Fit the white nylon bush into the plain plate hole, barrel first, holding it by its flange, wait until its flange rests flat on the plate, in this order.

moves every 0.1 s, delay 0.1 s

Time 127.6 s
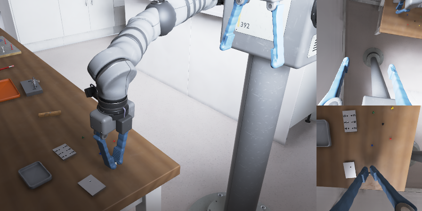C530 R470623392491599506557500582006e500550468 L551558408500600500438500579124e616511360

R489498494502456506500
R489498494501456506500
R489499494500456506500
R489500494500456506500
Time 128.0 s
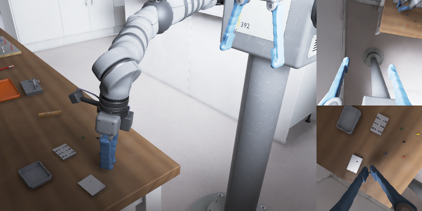C530 R467622390482598502510500600006e498549470 L551558408500600500438500579124e616511360

R489500494499457506500
R490501494498457505500
R490501493497457505500
R491502493497457504500
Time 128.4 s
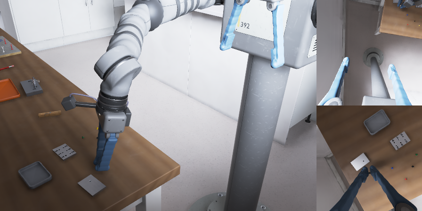C530 R463622388478597491460500592006e491549476 L551558408500600500438500579124e616511360

R492502494497461504500e483508520
R493502495497467503500
R495502497497476502500
R496501497498483501500
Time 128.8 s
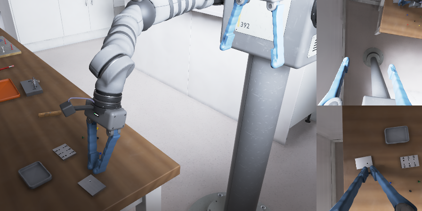C530 R461623386480596478425500566006e485551482 L551558408500600500438500579124e616511360

hold
R499500499499496500500
hold
hold
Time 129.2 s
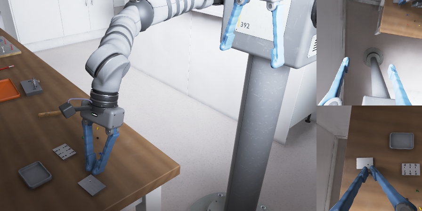C530 R460623386482595475418500558006e484552484 L551558408500600500438500579124e616511360

hold
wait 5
R498500497
R496501494
R494502490
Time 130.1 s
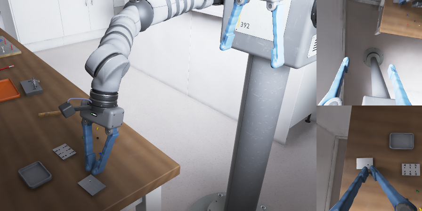C530 R459623386482595475418500558006e484552485 L551558408500600500438500579124e616511360

R494503488
R493503487
R493504488
R495506491
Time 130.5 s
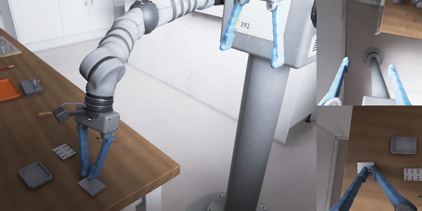C530 R457624382483595475418500558006e488552480 L551558408500600500438500579124e616511360

R497506494
R499506497
R499504499
hold
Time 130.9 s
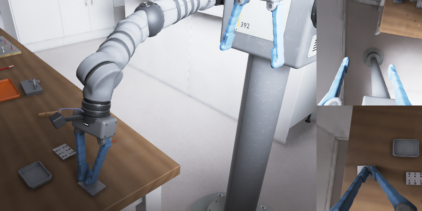C530 R456626380483595475418500558006e492553476 L551558408500600500439500579124e616511360

R500501500500500500504
hold
hold
hold
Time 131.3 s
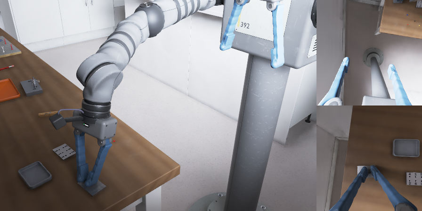C530 R456626380482595475418500558010e492554476 L551558408500600500438500579124e616511360

hold
hold
hold
R500498500
R500496501500500500512
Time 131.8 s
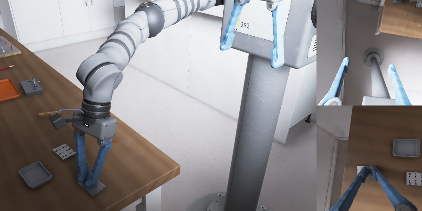C530 R456626380482595475418500558010e492554476 L551558408500600500438500579124e616511360

R503492506
R505491511
R505492511
hold
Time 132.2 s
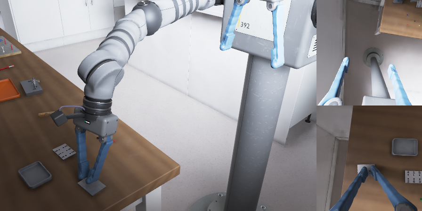C530 R457624381482595475418500558010e489552478 L551558408500600500438500579124e616511360

hold
hold
hold
hold
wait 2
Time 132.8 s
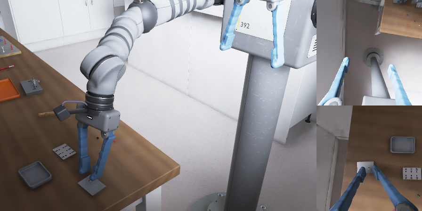C530 R458623383482595475418500558022e487552481 L551558408500600500438500579124e616511360

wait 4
R496500500
R492500499
R487501498
R486502497
R488503497
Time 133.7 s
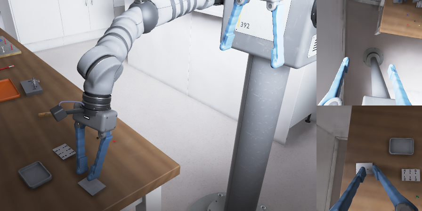C530 R456623383483595475418500558022e488552480 L551558408500600500438500579124e616511360

R491503498
R494503499
R497503499
R500503500
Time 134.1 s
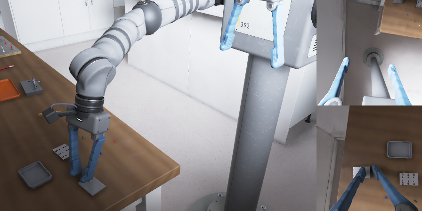C530 R452624382483595475418500558022e490552477 L551558408500600500438500579124e616511360

hold
R501502501
R501501501
R501501501
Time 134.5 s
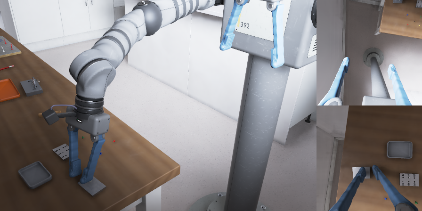C530 R452625382482595475418500558022e490553477 L551558408500600500439500579124e616511360

R501502501
hold
R501503500
hold
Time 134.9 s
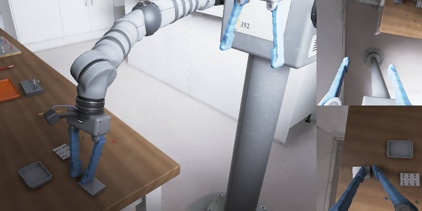C530 R452625382482595475418500558022e490553478 L551558408500600500438500579124e616511360

R500502500
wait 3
R500499500
R501496501
R505492501
R510490501
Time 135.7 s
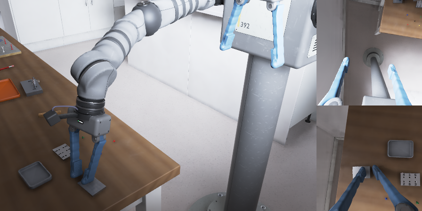C530 R453625382483595475418500558022e490553478 L551558408500600500438500579124e616511360

R513492501
R514495502
R511498502
hold
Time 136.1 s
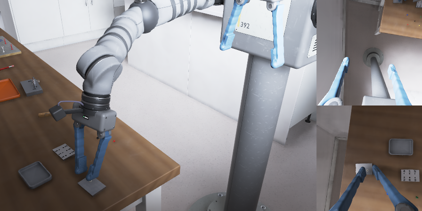C530 R456623383482595474418500558022e487552480 L551558408500600500439500579124e616511360

hold
hold
hold
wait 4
R502493503500500500523
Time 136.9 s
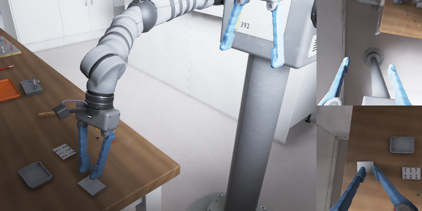C530 R458622383482595475418500558022e487551481 L551558408500600500438500579124e616511360

R504485506
R507474511
R509468515
R510465518
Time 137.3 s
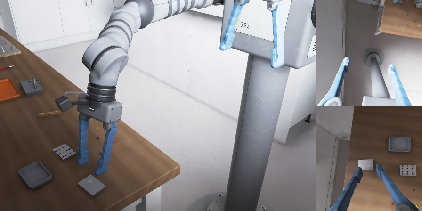C530 R459617385482595474418500558045e484549484 L551558408500600500439500579124e616511360

R511466520
R510470518
R508477514
R505486509
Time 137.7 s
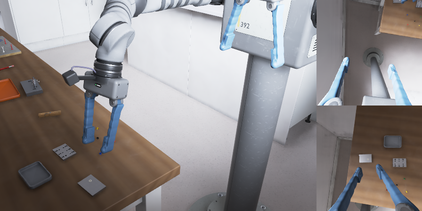C530 R463606391482595474418500558045e478542491 L551558408500600500439500579124e616511360

hold
hold
hold
hold
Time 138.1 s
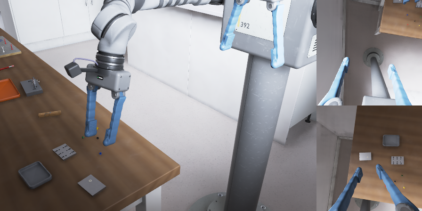C530 R464604393482595474418500558045e477540493 L551558408500600500438500579124e616511360

hold
hold
hold
hold
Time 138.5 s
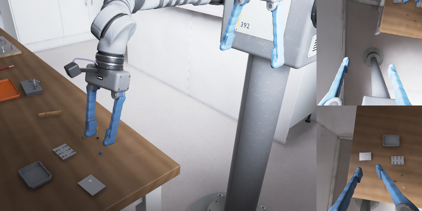C530 R464604393482595475418500558045e477540493 L551558408500600500438500579124e616511360

hold
hold
hold
hold
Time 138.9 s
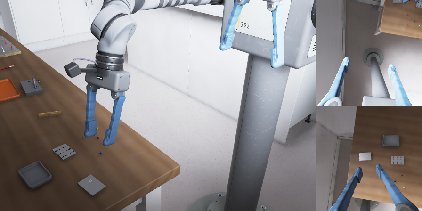C530 R464604393482595475418500558045e477540493 L551558408500600500438500579124e616511360

hold
hold
hold
hold
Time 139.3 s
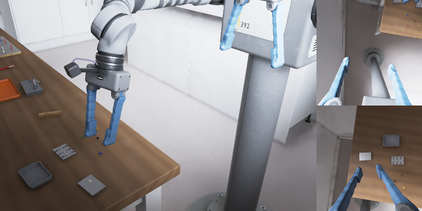C530 R464604393482595475418500558045e477540493 L551558408500600500438500579124e616511360

hold
hold
hold
hold
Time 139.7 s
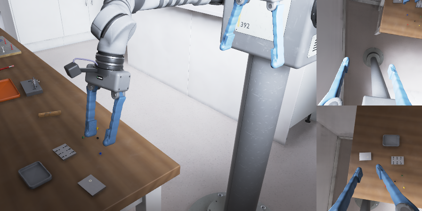C530 R464604393482595475418500558045e477540493 L551558408500600500438500579124e616511360

hold
hold
hold
hold
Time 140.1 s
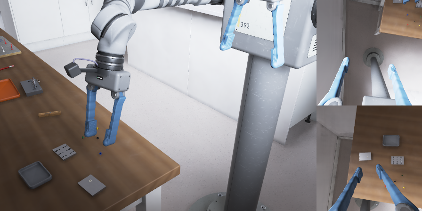C530 R464604393482595475418500558045e477540493 L551558408500600500438500579124e616511360

hold
hold
hold
hold
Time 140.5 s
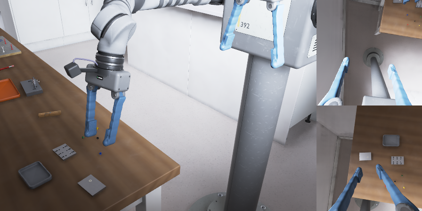C530 R464604393482595475418500558045e477540493 L551558408500600500438500579124e616511360

done
